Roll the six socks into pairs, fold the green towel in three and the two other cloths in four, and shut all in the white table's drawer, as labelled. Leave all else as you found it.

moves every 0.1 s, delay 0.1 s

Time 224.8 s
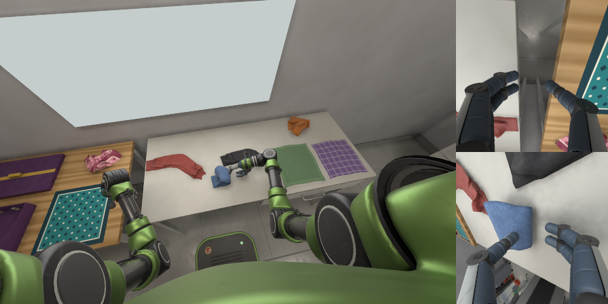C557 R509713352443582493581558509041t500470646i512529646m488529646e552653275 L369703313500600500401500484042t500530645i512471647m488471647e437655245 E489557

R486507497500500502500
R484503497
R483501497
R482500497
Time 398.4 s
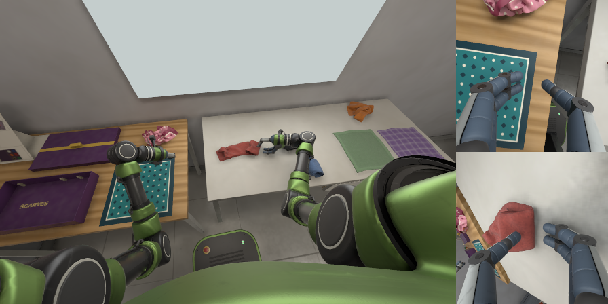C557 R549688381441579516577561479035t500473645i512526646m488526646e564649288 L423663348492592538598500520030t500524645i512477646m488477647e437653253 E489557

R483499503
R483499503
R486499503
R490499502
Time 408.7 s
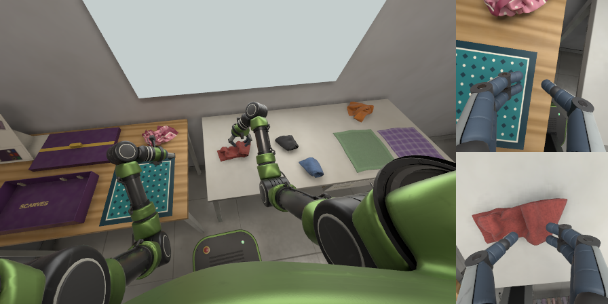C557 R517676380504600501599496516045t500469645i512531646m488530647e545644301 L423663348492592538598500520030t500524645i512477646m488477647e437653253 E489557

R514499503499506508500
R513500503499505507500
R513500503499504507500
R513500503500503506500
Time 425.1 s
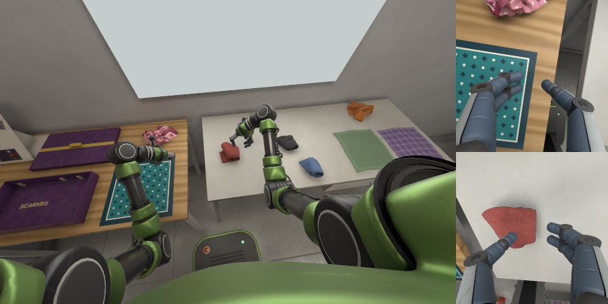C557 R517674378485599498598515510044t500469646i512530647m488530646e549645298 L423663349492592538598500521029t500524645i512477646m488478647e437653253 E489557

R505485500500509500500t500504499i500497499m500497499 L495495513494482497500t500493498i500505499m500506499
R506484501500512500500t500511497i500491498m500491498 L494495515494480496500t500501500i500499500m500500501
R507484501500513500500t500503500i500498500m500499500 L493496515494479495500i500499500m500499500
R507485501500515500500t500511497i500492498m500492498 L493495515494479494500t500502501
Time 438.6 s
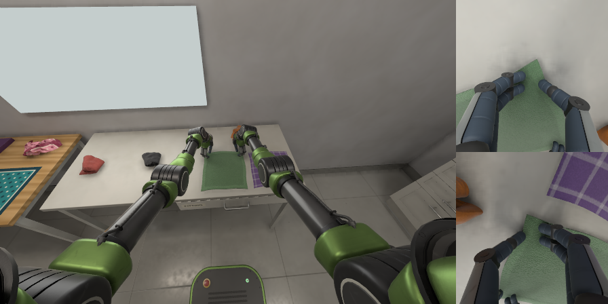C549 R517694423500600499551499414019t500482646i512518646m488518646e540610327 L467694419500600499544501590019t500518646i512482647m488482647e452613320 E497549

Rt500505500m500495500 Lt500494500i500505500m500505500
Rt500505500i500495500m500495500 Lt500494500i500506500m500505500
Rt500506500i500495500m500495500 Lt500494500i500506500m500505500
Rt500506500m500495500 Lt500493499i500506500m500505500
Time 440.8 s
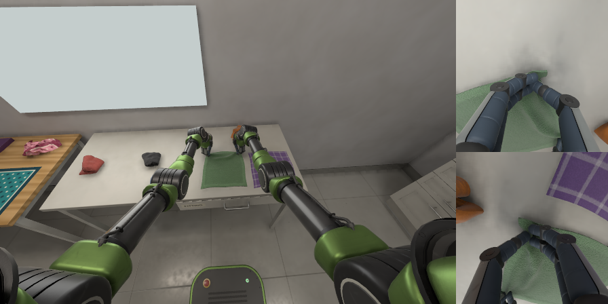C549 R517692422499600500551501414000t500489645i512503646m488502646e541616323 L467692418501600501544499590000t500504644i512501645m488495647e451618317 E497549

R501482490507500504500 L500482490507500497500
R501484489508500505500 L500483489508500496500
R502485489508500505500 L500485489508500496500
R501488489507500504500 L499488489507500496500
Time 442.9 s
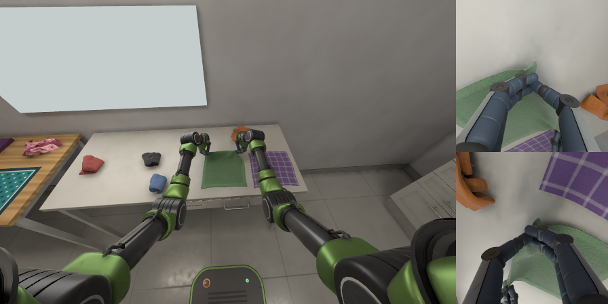C549 R518682417488597520550523416000t500493643i512497644m488501646e546636305 L467682413510597521542477587000t500504644i512501645m488495647e448637299 E497549

R502486488513500508500 L499486484514500493500
R502487486514500509500 L500488482515500493500
R502490483514500508500 L500491480514500493500
R502492480513500508500 L500492480514500493500
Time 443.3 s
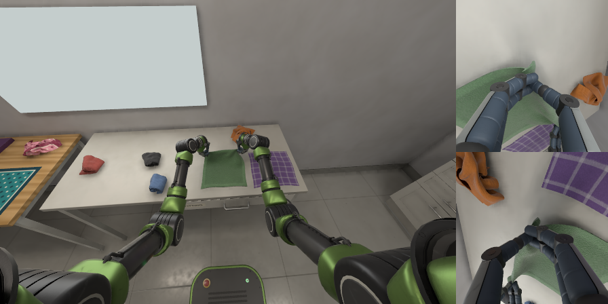C549 R518677413479592535547540421000t500493643i512497644m488501646e548644295 L468677408517592536540460582000t500504644i512501645m488495647e446645287 E497549

R502495479512500507500 L500494479513500494500
R501496478512500507500 L500496479512500494500
R501500478512500507500 L500500478512500494500
R501503478511500507500 L500503479512500494500
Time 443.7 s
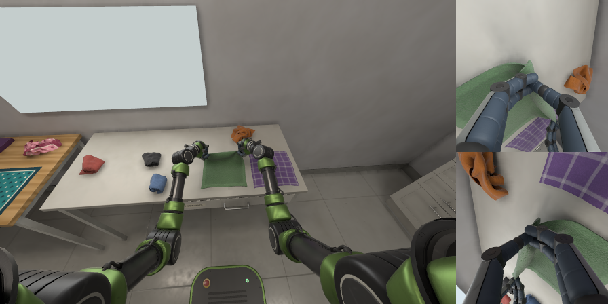C549 R519676408473585545543553427000t500493643i512497644m488501646e550649286 L468676403523585547537447576000t500504644i512501645m488495647e445650278 E497549

R502506479511500507500 L500507479512500494500
R501508480510500506500 L501509480511500495500
R502511481509500506500 L500511481510500495500
R501512482509500505500 L500512482509500496500
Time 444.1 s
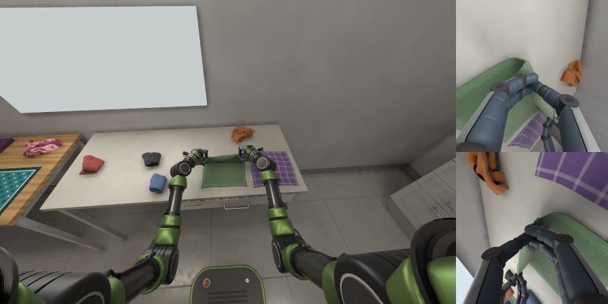C549 R519678401466576556539565435000t500493643i512497644m488501646e552654272 L468678396528575559533434568000t500504644i512501645m488495647e444655264 E497549

R502514483508500505500 L500513483508500496500
R501514484507500504500 L500514484507499496500
R501515485506500504500 L500515485506500497500
R501516486506500503500 L500516485506500497500
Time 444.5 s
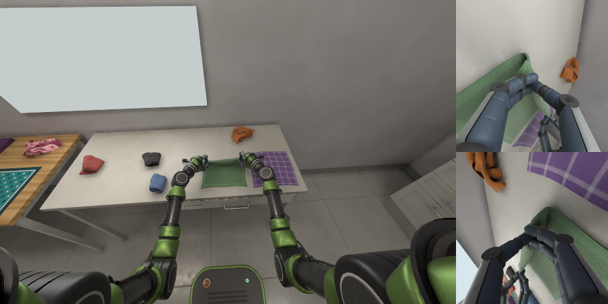C549 R519682396463570562535572440000t500493643i512497644m488501646e553656266 L468682391531570565530428563000t500504644i512501645m488496647e444656258 E497549

R500517487505500503500 L500517487505500498500
R500516489504500502500 L501517488505500498500
R500514491503500502500 L501514491
R500510493 L501510493502500499500
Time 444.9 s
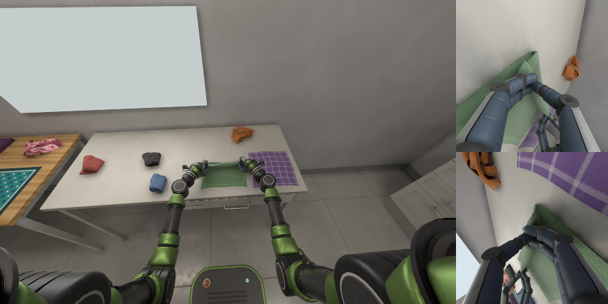C548 R519688393461565565533576444000t500493643i512497644m488501646e553657261 L468688387533565569528424558000t500504644i512501645m488496647e444657253 E497549

R500506496 L500505496501500499500
hold
hold
R500499499
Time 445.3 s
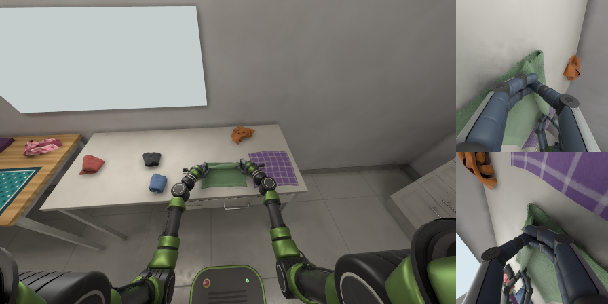C548 R519690392461564566532577445000t500493643i512497644m488501646e553657259 L468690386533564569527423557000t500504644i512501645m488496647e444657252 E497549

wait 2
R502499498 L499499499
R503499497 L498499498
R504499497 L497499498
R504499497 L497499498
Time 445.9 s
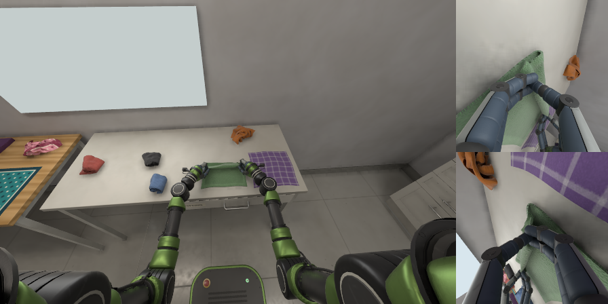C549 R520690391461564566533577445000t500493643i512497644m488501646e553657259 L468690386533564569527423557000t500504644i512501645m488496647e444657251 E497549

R503499497 L497499498
hold
hold
hold
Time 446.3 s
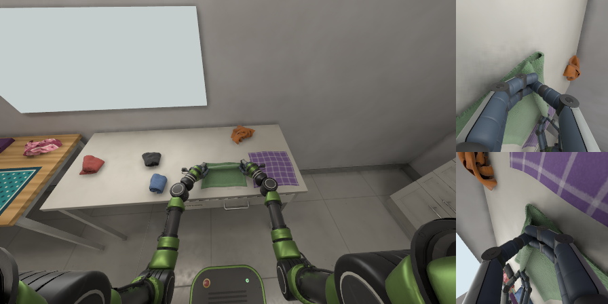C548 R521690390460564566533577445000t500493643i512497644m488501646e554657258 L467690386534564569528423557000t500504644i512501645m488496647e444657251 E497549

R501498499t500519489m500483490 L500498499499500501500i500515492m500518490
R501498499499500499500t500511494i500497497m500492494 L499498498t500489493i500505496m500509494
R501498498498500499500t500494500i500514502m500510499 L499498498498500501500t500507499i500488500m500493498
R501497498498500498500t500483502i500524503m500515500 L499498497498500501500t500520502i500481501m500483500
R501497498498500499500t500480503i500520503m500522502 L499498497497500501500t500521502
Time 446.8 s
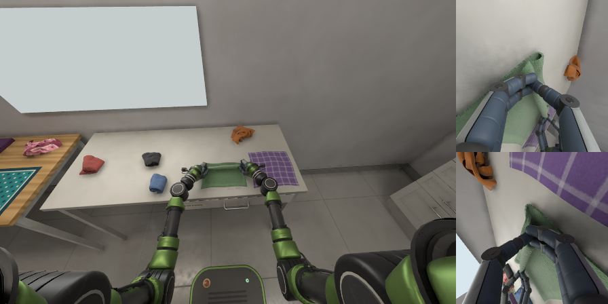C549 R521690390461565565533576444000t500493643i512500644m488503645e554657258 L467690385533565569528424558000t500505643i512498644m488495646e444657251 E497549

R501498497498500499500t500485502i500517502m500518502 L500498497t500517502i500482502m500484502
R500498497497500499500m500511501 L500498497497500501500
R500498497497500498500t500498500
R500498498 L500498497497500501500
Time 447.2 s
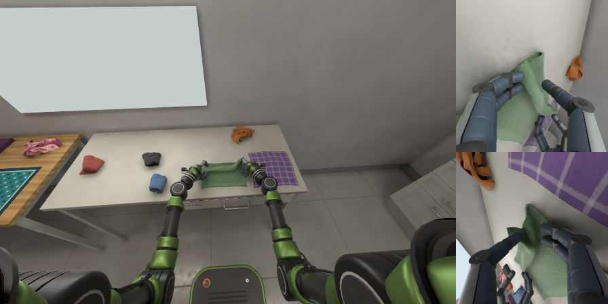C548 R521689390462567564534574442031t500474645i512522647m488523647e554657258 L467689385532567567529426560030t500525645i512479646m488477647e444657251 E497549

R501498498498500499500 L500498498498500501500i500497501
hold
L500499499499500501500i500497501
hold
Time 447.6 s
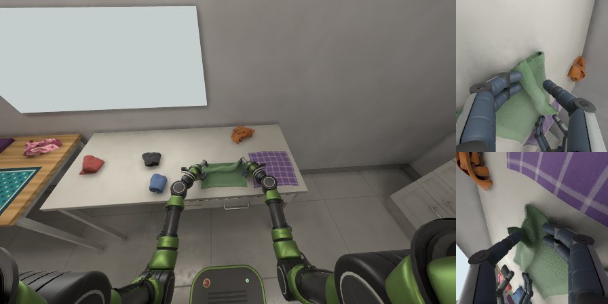C548 R521689389463569562535572440033t500474645i512524647m488525647e554657258 L467689384532569565530428562034t500526645i512476647m488475647e444657251 E497549

Li500497500
hold
hold
R500499497499500499500 L500496498499501501500t500508500i500488500m500491500
R500498495 L500492498497501502500t500510500i500485500m500489500
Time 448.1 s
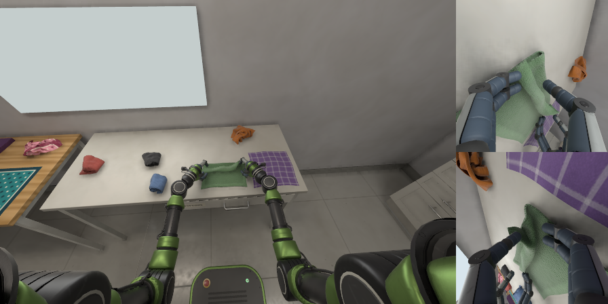C548 R521689389463569562535572440033t500474645i512524647m488525647e554657258 L467689384531570564530428563035t500527645i512474647m488475647e444657251 E497549

R501498493497500498500 L501487498494502503500i500484499
R501497492497500498500 L501484498492502504500i500491499
R501497491496500497500 L500482498490504505500i500501500
R502497490495500497500 L500482499489505506500
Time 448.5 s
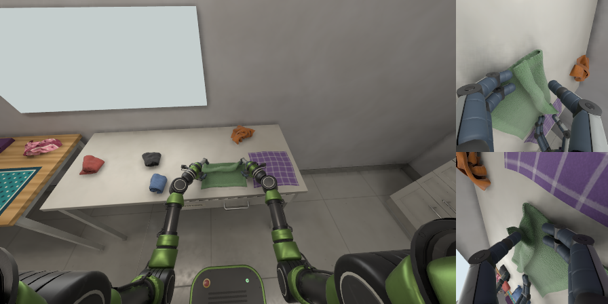C548 R522688387464572560537569438033t500474645i512524647m488525647e554657257 L467685384530575559534434567057t500536645i512459646m488465647e444657253 E497549

R502497490494500496500 L499484500487506507500i500505501
R502498489493500496500 L500487500486508508500
R502498490492500495500 L500491501486509508500
R502498491492500495500 L501495502487511509500i500501500
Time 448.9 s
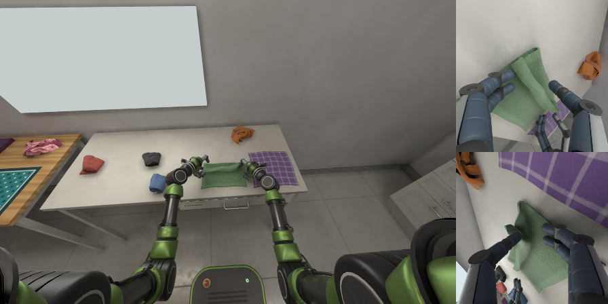C548 R522688384467577555539564434033t500474645i512524647m488525647e554657256 L467681384528584547543445572055t500536645i512464647m488464647e444656259 E497549

R502498492492500495500 L502497503487512509500
R501499493492500495500 L503498505488513509500
R501499493492500495500 L504498506489514509500
R501500494492500495500 L505499507490515508500
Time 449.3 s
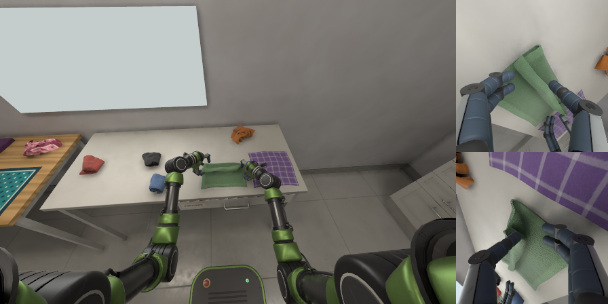C549 R523688381472583548543556429033t500474645i512524647m488525647e553657256 L467680384524592531557461572055t500536645i512464647m488464647e444653270 E497549

R502500494492500496500 L506499508491516508500
R501500495492500496500 L506500509492516508500
R501500496493500496500 L507500510493517508500
R501500496493500495500 L507501510494517509500
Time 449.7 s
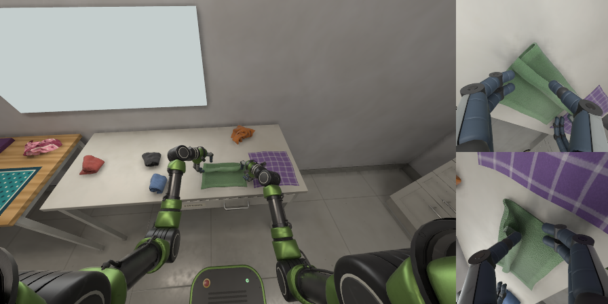C549 R523688379476588540545547424033t500474645i512524647m488525647e553657258 L469680387519597517572475564055t500536645i512464647m488464647e445649281 E497549

R501500496493500495500 L507500511494517508500
R501500497493500496500 L507501511495517508500
R500500497493500496500 L507501511496518508500
R500501498493500496500 L508502511497518508500
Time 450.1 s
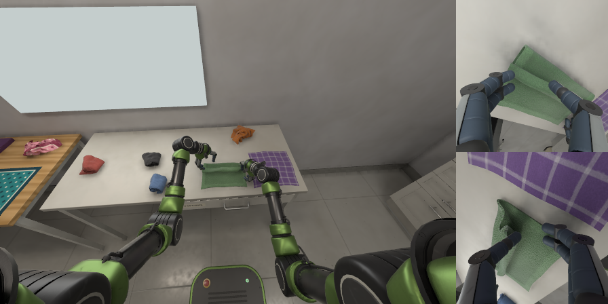C549 R524689378481593532548537420033t500474645i512524647m488525647e552656262 L471681391511599506587488548055t500536645i512464647m488464647e446641295 E497549

R500501498493500496500 L508502512497518508500
R500501499493500496500 L507502512497517507500
R500501499494500497500 L506501510498515506500
R500501499496500497500 L505501506499511504500
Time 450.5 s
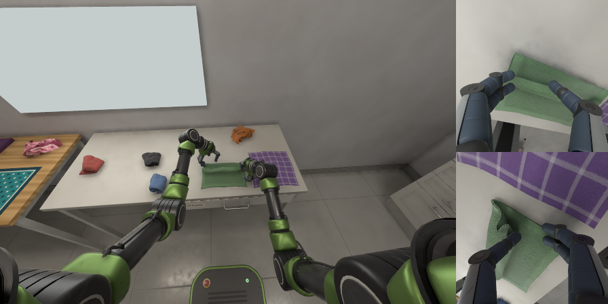C549 R524689378485596525549529418033t500474645i512524647m488525647e552656264 L473682394504600501595496532055t500536645i512464647m488464647e448635302 E497549

L503500503
R499499499499500499500 L501499501500503501500
hold
hold
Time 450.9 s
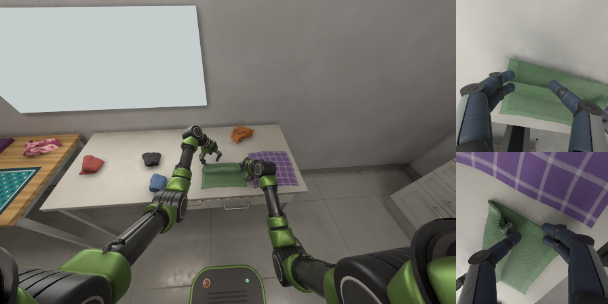C549 R524690377487597522549525417033t500474645i512524647m488525647e551655266 L474683396500600500597500522055t500536645i512464647m488464647e450632306 E497549

hold
hold
hold
hold
R499495501500497500500t500497500i500504500m500503500 L500500498502501500500t500497500i500504500m500504500
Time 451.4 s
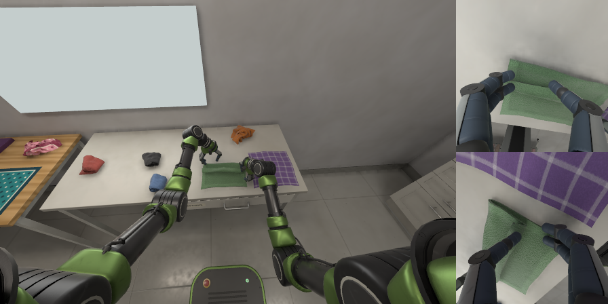C549 R524690378487597521549525417033t500474645i512524647m488525647e551655266 L474683396500600500598500522055t500536645i512464647m488464647e450631306 E497549

R499491503500494500500t500493500i500508500m500507500 L500500498503503501500i500503500m500503500
R497486505500489500500 L499500498505505502500t500488498i500509498m500509498
R496483506500486500500 L499500499507506503500t500497500i500503500m500503500
R495483508500483500500 L499500499508507503500t500501500i500500501m500500501
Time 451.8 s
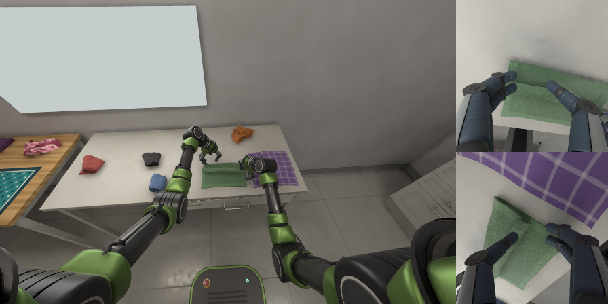C549 R523687379486597520556525421046t500468645i512531647m488531647e551655269 L474683396499600504598501518042t500530645i512470646m488470646e450632305 E497549

R495485509500481500500 L500499498508507503500i500497501m500497501
R494489510501479499500 L500500498507507502500t500503501
R494493509501479498500 L500499498506506502500
R493496508501479496500 L500500499505505501500
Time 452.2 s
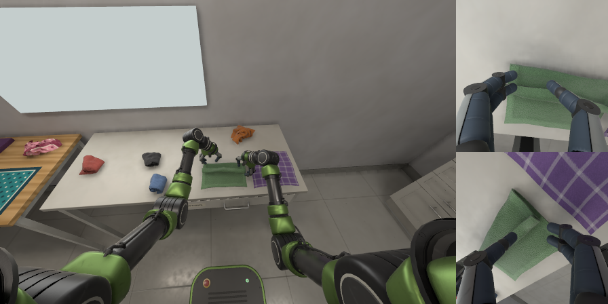C549 R521682382482597517574524437048t500467645i512532647m488532647e551652278 L474683396496599514599502510048t500533646i512468647m488468647e450636301 E497549

R493497507501480494500 L500500499504504501500
R493497506502481493500 L500499499503503501500
R493497506503481492500 L499499499503503501500
R493497505504481492500 L499499498503502501500
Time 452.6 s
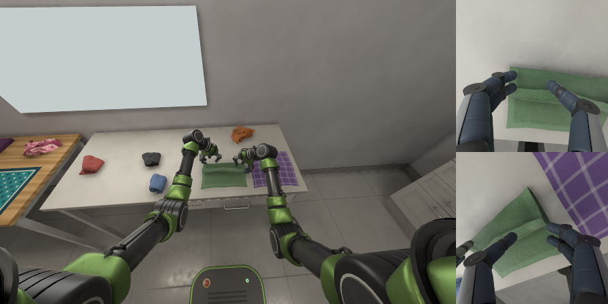C549 R519682384486598515586520453048t500467645i512532647m488532647e551650283 L474683396496598517600503506048t500533646i512468647m488468647e450637300 E497549

R493498505505482492500 L499500498503502501500
R493498505506482492500 L500499498503502500500
R493499505506482491500 L500499499502502500500
R494499505507482491500 L500499499502502500500
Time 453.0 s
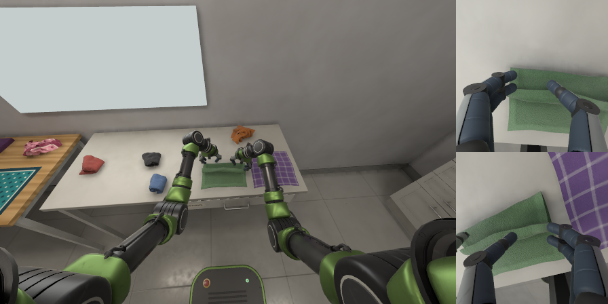C549 R517682386491598518596513474048t500467645i512532647m488532647e549648287 L474683396495598521600504504048t500533646i512468647m488468647e450638298 E497549

R494498505507482491500 L499499499502502501500
R494498505508482492500 L500500499503502501500
R493498505509482492500 L500499499503503501500
R494498506510482493500 L500499499503503500500
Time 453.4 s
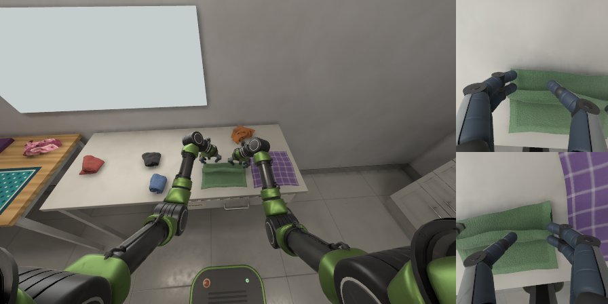C549 R515681389497597525600505495048t500467645i512532647m488532647e548647290 L474683396495597523600505502048t500533646i512468647m488468647e450639297 E497549

R494499507510482493500 L499499498503503500500
R494499510510484494500 L499500498505505501500
R495500513509486494500 L499501498507506501500
R496504514506490496500 L499503499508508501500
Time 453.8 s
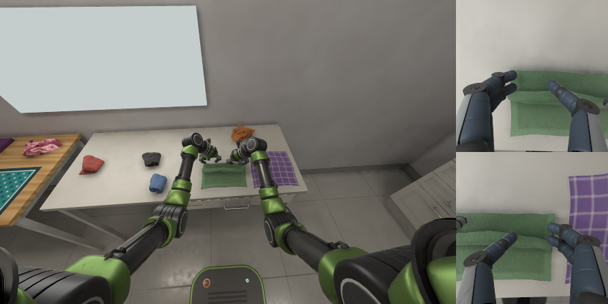C549 R513681393498593537598495517048t500467645i512532647m488532647e546646291 L474683396496596529600505496048t500533646i512468647m488468647e450640295 E497549

R498509514 L499506499508508501500
R499515512 L499509498507507501500
R500518509 L500512498506505501500
R500520504 L500514498504503500500
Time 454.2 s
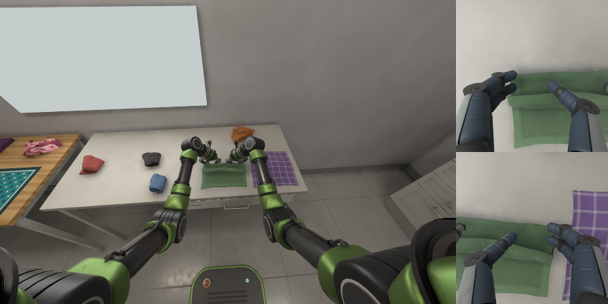C549 R512685397498592539597493522048t500467645i512532647m488532647e546644295 L473686396498593537599507489048t500533646i512468647m488468647e449643292 E497549

R500519500 L500517498
R500515499 L500515497501501500500
R500511498 L500511498
R500506498 L500506498
